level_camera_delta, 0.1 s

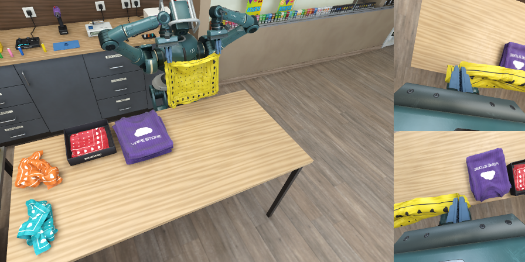R -109 662 1162, 14 94 -31, -91 -1 -42, 2. L 164 663 1295, 16 94 -32, -90 1 -43, 3. Base. Camera 1102, 4 72 70, 100 -6 0

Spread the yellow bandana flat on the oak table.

R500500500500500500498 L500500500500500500497 B500503500
